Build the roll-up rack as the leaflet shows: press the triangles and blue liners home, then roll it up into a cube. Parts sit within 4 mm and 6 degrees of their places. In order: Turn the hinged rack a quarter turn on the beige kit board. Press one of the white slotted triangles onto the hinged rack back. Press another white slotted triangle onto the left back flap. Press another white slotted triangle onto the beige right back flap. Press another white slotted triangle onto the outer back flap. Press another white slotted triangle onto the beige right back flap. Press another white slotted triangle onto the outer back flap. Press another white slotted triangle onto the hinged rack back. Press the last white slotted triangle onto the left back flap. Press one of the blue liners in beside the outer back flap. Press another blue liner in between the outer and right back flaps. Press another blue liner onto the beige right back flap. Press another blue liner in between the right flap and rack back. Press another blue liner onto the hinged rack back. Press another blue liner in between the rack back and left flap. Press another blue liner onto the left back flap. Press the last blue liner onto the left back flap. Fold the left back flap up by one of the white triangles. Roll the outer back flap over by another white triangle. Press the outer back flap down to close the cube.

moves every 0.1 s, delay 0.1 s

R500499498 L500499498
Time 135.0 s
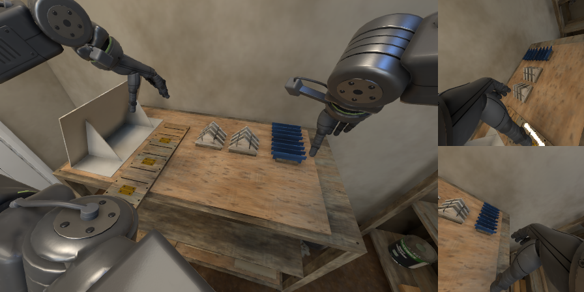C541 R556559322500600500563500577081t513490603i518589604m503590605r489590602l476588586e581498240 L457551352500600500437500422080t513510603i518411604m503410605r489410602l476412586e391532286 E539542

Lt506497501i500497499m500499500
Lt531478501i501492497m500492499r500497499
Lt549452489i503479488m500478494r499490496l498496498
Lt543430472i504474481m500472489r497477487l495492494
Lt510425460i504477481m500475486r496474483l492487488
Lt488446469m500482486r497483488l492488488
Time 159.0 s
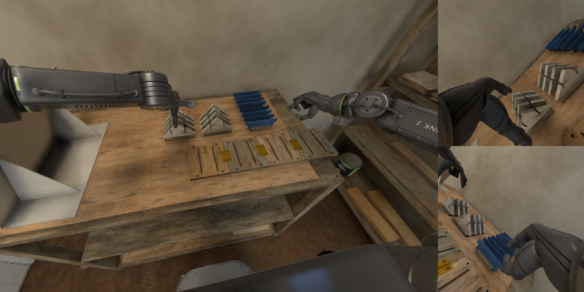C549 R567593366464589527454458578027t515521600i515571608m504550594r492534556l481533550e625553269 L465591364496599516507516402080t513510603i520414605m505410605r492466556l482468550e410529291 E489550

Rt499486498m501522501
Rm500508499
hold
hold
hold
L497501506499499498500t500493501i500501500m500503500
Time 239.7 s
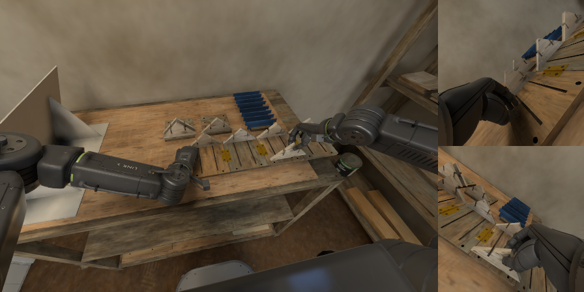C549 R563606341483599497482500598007t512530604i520549605m505549605r492535547l482535543e626556264 L479623340503591542493542410006t513470605i520451605m506451605r492466555l482467550e407562294 E489550

R501510500502501501500
R501509499501501501500
R500507499
R500506499
R499505500
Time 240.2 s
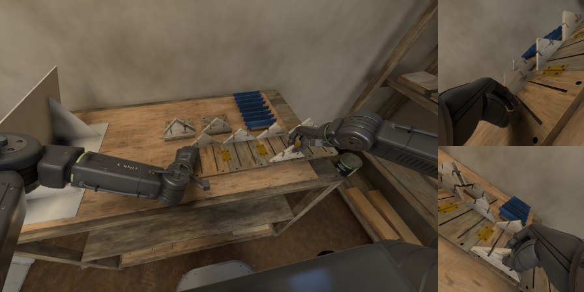C549 R564609341482598498482498598007t512530604i520549605m505549605r492535547l482535543e626556263 L479623340503591542493542410007t513470603i520451605m506451605r492466555l482467550e407562293 E489550

R499505500 Lt499511503
R499505499
R499505499
hold
hold
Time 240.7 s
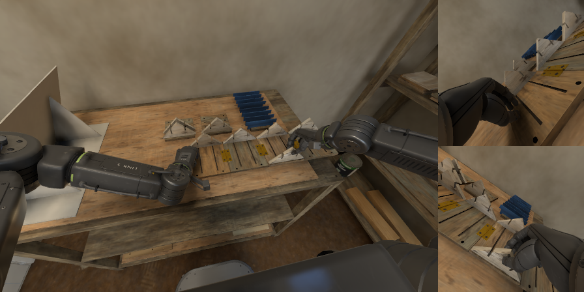C549 R564612341482598498482498598007t512530604i520549605m505549605r492535547l482535543e626556264 L479623340503591542493542410006t513470604i520451605m506451605r492466555l482467550e407562294 E489550

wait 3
Rt502523490i498489496m499488494r500501501l500500501
R499501500t506538477i496480490m498481488
R499504500t508545466i495476486m498476483
R499507499i495476486r499500500
R499510499i495475486r499500499
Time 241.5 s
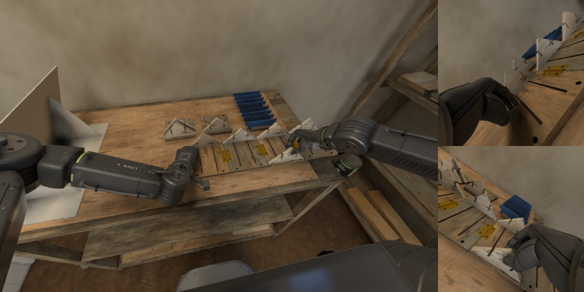C549 R564613341481598499482498598004t512531604i520548605m506548604r492536548l481535543e626556264 L479623340503591542493542410006t513470604i520451605m506451605r492466555l482467550e407562294 E489550

R499513499l501500499
R500512499m498476484 Lt498512502
R501512500t509544465m498477485
hold
R500511501
hold
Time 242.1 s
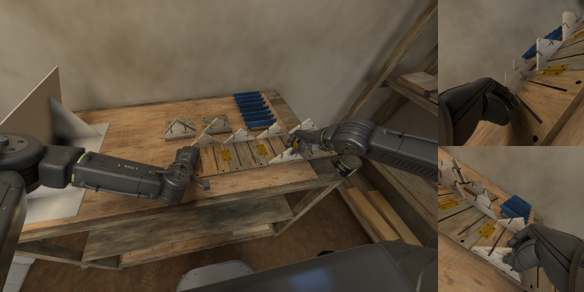C549 R564614342481598499482497598004t513531604i520548605m505548604r491536547l482535543e626556265 L479623340503590543493543410006t514469604i520451605m506451605r492466555l482467550e408562294 E489550

Lt497513502
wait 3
R499505501
R499502500t506538477i496481491m499482491 Lt497514502
R499501500t501514495i499493498m500493498
Rt500499500i500501500m501500500 Lt497514502
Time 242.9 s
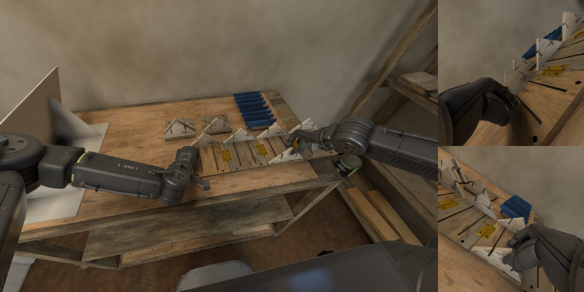C549 R564613342481598499482498598005t513530604i520547605m505548604r491536547l482535543e626556265 L479623340503590543493543410006t513470604i520451605m506451605r492466555l482467550e407562294 E489550

R499502500i500501500m500501500
Rt500499499i500502499m499502499
Rt500499499i500502499m499502499
Rt500496500i500505500m500505500r500499501l500499501
Rr500499504
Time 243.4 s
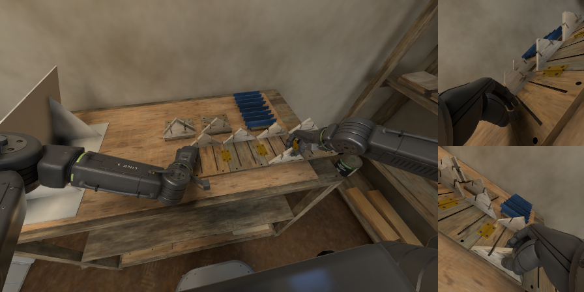C549 R564614341481598498482498598011t513526604i520550604m505550603r491536547l482535543e626556265 L479623340503591542493542410007t512470604i520451605m506451605r492466555l482467550e407562294 E489550

R499498500m500503501r500499503l500498504 Lt498512502
R499490500t500500501m500501501r500499506
R498481500t500501500
R491469504
R481462510r500500502l501500501
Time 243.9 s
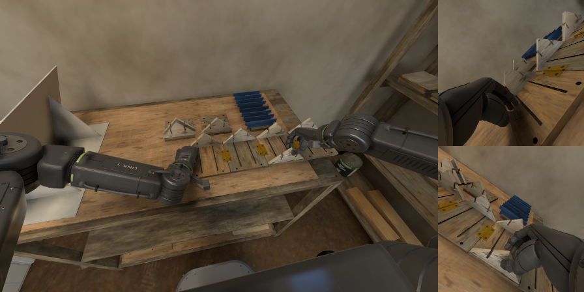C549 R563610342481598498482498598017t513524605i520554605m505554605r491534554l482533547e626556264 L479623340503591542493542410007t512470604i520451605m506451605r492466555l482467550e407562293 E489550

R466468520l501500501
R453480528l500500501 Lt498512503
R444491533500500499500l500500501
R440497534l500500501
R439498535l501500501
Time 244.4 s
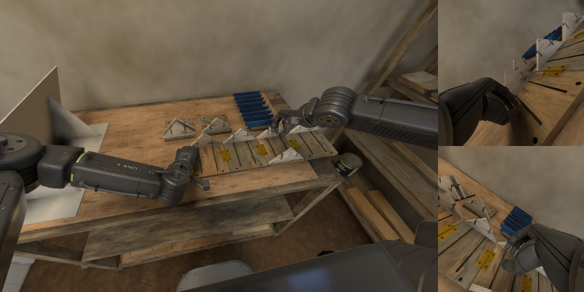C549 R547600352482598498482499598017t513525604i520554605m505554605r491534555l482533548e620548281 L479623340503591542493543410006t512470605i520451605m506451605r492466555l482467550e407562293 E489550

R439499535500500500500l500500501 Lt499512502
R440499535l500500501
R440499535l500500501
R440500535500500500500e444492543 Lt499513501
R440500535e440493539
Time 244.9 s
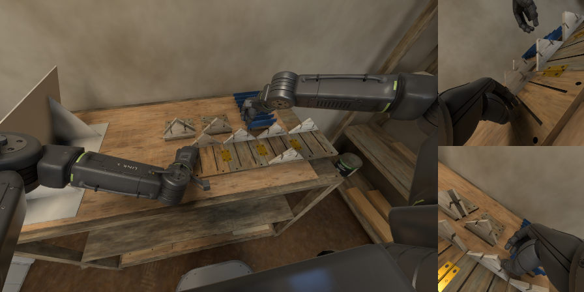C549 R523600367483598497482500598017t513525604i520554605m505554605r491534555l482533550e601542305 L479623339503591542493542410006t513470605i520451605m506451605r492466555l482467550e407561293 E489550

R442503534 Lt498513501
R447506530
R461512522
R476514514501500500500
R489512507
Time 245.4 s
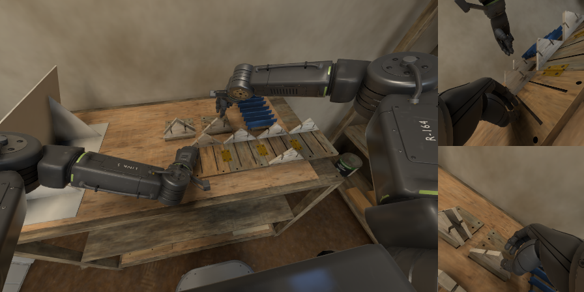C549 R502602379483599496482501598017t513525604i520554605m505554605r491534555l482533550e578541319 L479623339503591542493542410007t513470604i520451605m506451605r492466555l482467550e408562293 E489550

hold
hold
Lt498512502
hold
hold
Lt498512503
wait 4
R501501500
hold
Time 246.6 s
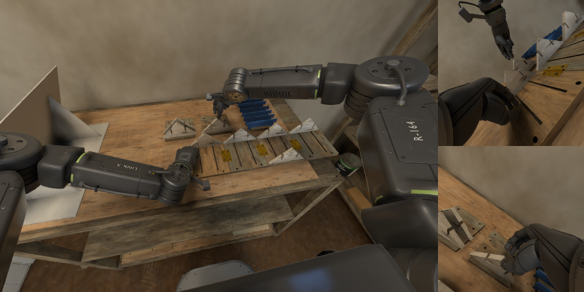C549 R500605380483599497482500598017t513525604i520554605m505554605r491534555l482533550e575543320 L479623339503591542493543410006t513469605i520451605m506451605r492466555l482467550e407562293 E489550

hold
Lt498513502
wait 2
R499507499
R498515498
R498520498
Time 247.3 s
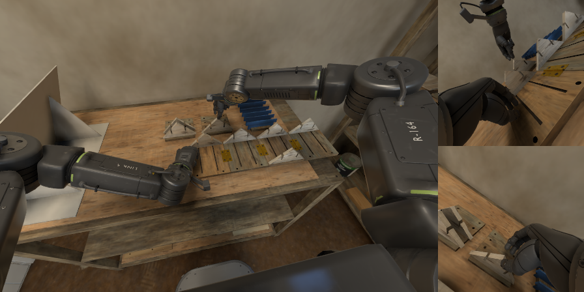C549 R500606380483599497482500598017t513525604i520554605m505554605r491534555l482533550e575543320 L479623339503591542493543410006t513469605i520451605m506451605r492466555l482467550e407562293 E489550

R499521499
R500514499 Lt498514501
R500508499
hold
Rt500502500i500499500m500498500 Lt497513502
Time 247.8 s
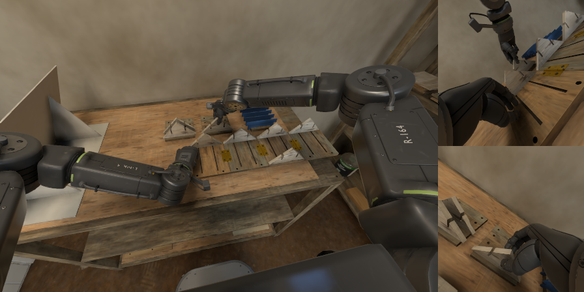C549 R500612380483599497482500598017t513525604i520554605m505554605r491534555l482533550e574547321 L479623339503591542493542410007t513470603i520451605m506451605r492466555l482467550e407562293 E489550

Rt500504500i500496500m500496500
Rt500504500m500496500
Rt500504500i500496500m500495500
Rt500504500i500496500m500495500 Lt498512503
Rt500499500i500496500m501500500
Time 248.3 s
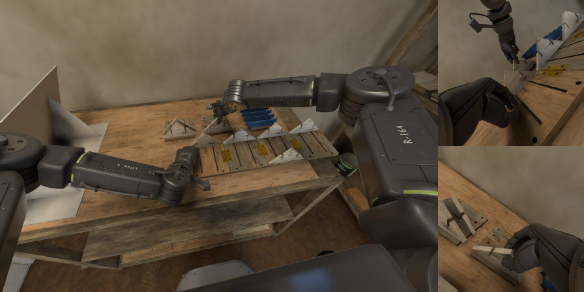C549 R500613380483599497482500598009t513528605i520550605m505550605r491534555l482533550e574547321 L479623339503591542493543410007t513470603i520451605m506451605r492466555l482467550e407562293 E489550

Rt500502499i499500500m500499499
Rt501508497i499499499m500497498r500500499
Rt501513496i499497499m499495498r500500497l501500498
Rt501513496i499495498m499494498
R500498499
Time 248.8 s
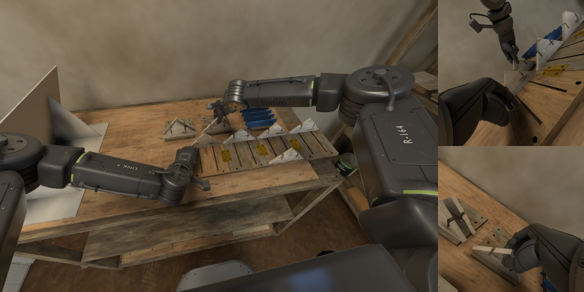C549 R500613380483599497482500598007t513530604i520549605m505549605r491534554l482533549e574547321 L479623339503591542493543410006t513470604i520451605m506451605r492466555l482467550e407562293 E489550

R500491499t501510497m500493497r500500498l501500498e499494500
R500480499r500500498e500488499
R499464500m500494497r500500498l500500498e502480497
R501451499e505476495
R512448495r500500498l500500498e515476491
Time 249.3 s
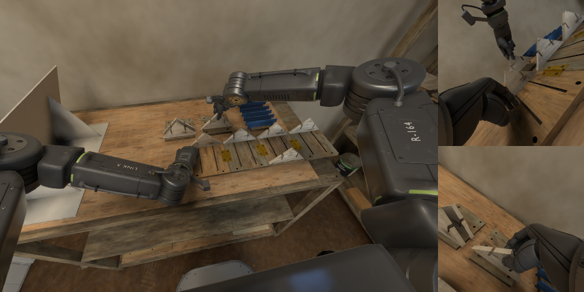C549 R500605380483599497482500598007t513529604i520549605m505548605r492534551l482533546e575544320 L479623339503591542493542410006t513470604i520451605m506451605r492466555l482467550e407562293 E489550

R527454490e528479485
R543470485e542488479
R555484482r500501498l500501499e550496474
R562495479e554503469
R565499478e554508465
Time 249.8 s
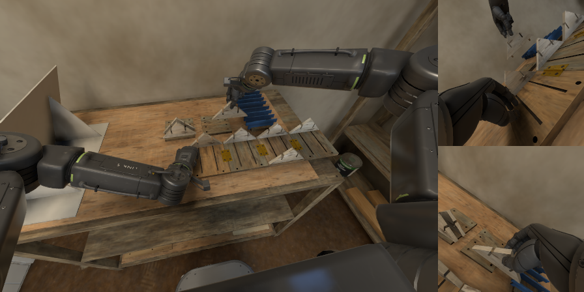C549 R515590375483599498482499598007t513529604i520549605m505548605r492534548l482533544e587536314 L479623339503591542493543410006t513470604i520451605m506451605r492466555l482467550e407562293 E489550

R565501478499499500500e552510461
R565501478e549513458
R565501478e545514455
R565500477e542517452
R565501477e537519451
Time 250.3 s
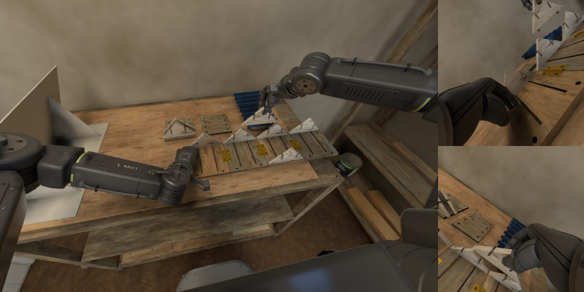C549 R542590366483598497481500598007t513529604i520549605m505548605r492534548l482534544e609540297 L479623339503591542493543410006t512470604i520451605m506451605r492466555l482467550e407561293 E489550

R565501478e534520448
R565501478 Lt499513503
R565500478
R565500478
R565500478
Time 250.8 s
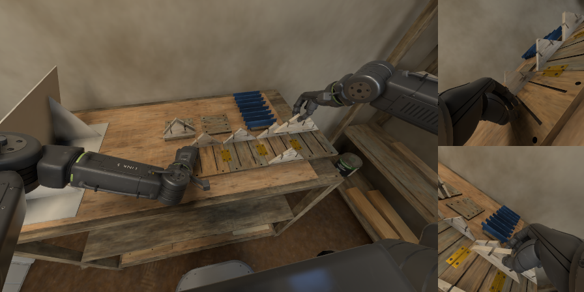C549 R569590357483598497481500598007t513529604i520549605m505548605r492534548l482534544e623549275 L479623339503591542493543410006t512469605i520451605m506451605r492466555l482467550e407561293 E489550

R565501478
R563502479 Lt499514502
R551511482
R537521487e502513477
R520529492t500511497r500501499l500501499e501509486
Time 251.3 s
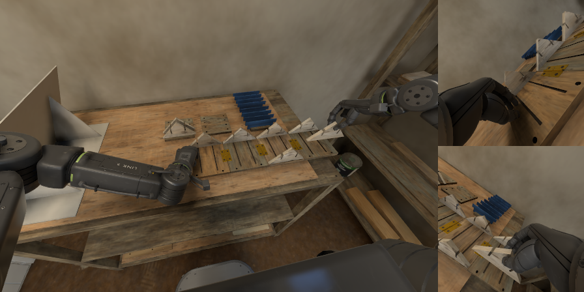C549 R594592349482598497481500598007t513529604i520549605m505548605r492534548l482534544e627557258 L479623340503590542493543410006t512469605i520451605m506451605r492466555l482467550e407561294 E489550

R509532496e500506494
R502530498e500503497 Lt499515501
R500525499
R499516500
Lt499514502
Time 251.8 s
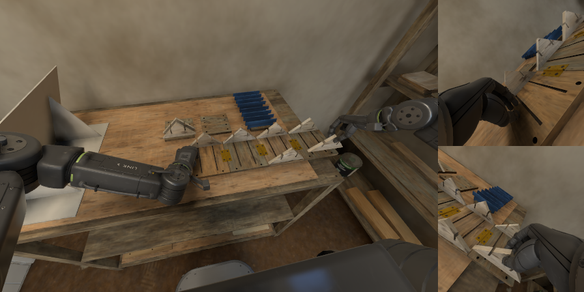C549 R598605348483598496481500598007t512529604i520549605m505548605r492535547l482535543e627560254 L479623340503591542493542410007t513470604i520451605m506451605r492466555l482467550e407562293 E489550

hold
R499499499
Lt500513503
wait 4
R498498499
hold
hold
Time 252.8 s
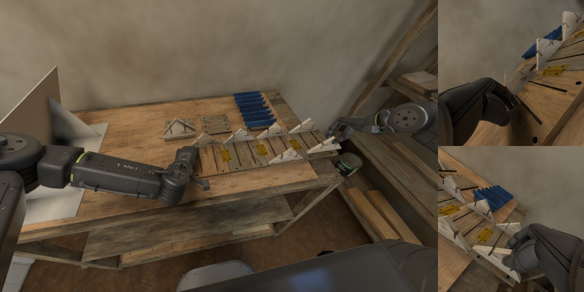C549 R598606348483598497481500598007t512529604i520549605m505548605r492535547l482535543e627560254 L479623340503591542493543410006t513470604i520451605m506451605r492466555l482467550e407562293 E489550

R499499500
hold
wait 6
R499504499499499500500
R500509499498498500500
R500511499
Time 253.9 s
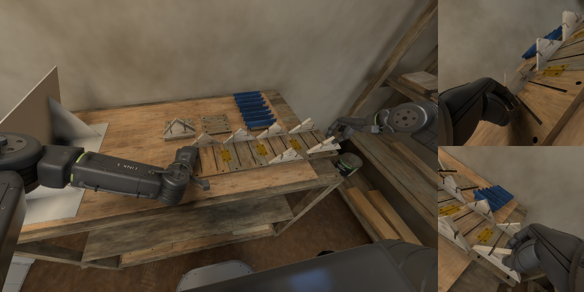C549 R598606348483598496481501598007t512529604i520549605m505548605r492535547l482535543e627560254 L479623340503590542493543410006t513470604i520451605m506451605r492466555l482467550e407562293 E489550

R499510499
R499508499
R499506499
R499505500
R499505500
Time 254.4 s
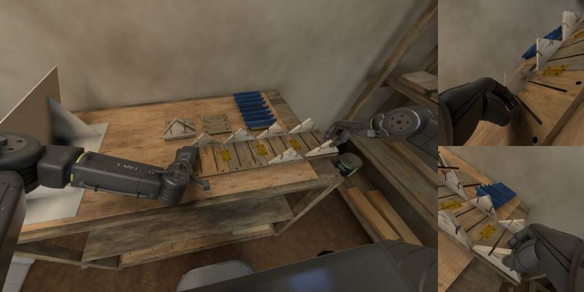C549 R598610347483598494480502598007t512529604i520549605m505548605r492535547l482535543e627559255 L479623340503591542493543410006t513470604i520451605m506451605r492466555l482467550e407562293 E489550

R499505499 Lt500513502
R499505499
hold
hold
hold
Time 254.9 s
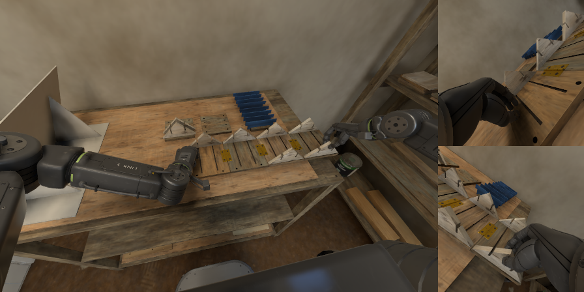C549 R598612348483598495480502598007t512529604i520549605m505548605r492535547l482535543e627559255 L479623340503591542493543410006t513470604i520451605m506451605r492466555l482467550e407562293 E489550

Rt499511496i500496499r500501500
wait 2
Rt501523490i498490496m499489494r500500501l501500501
Rt505537477i496482491m499481489
R500504500t508544467i495477487m498476484 Lt499513503
R500507500i495477487
R499510499t508543467i494477487r500500499l500500499
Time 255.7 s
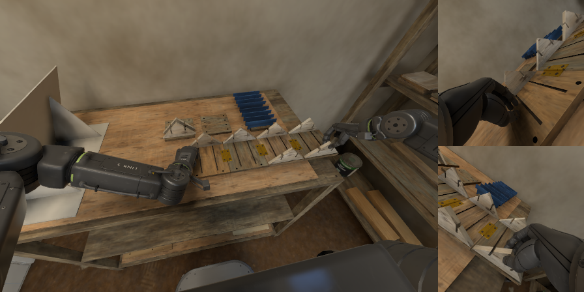C549 R598613348483598495480502598004t512531604i521548605m505548605r492536548l482535544e627559255 L479623340503591542493543410006t513470604i520451605m506451605r492466555l482467550e407562293 E489550

R499513499i495476487
R500512499
R501512500t509543466
hold
R500511501
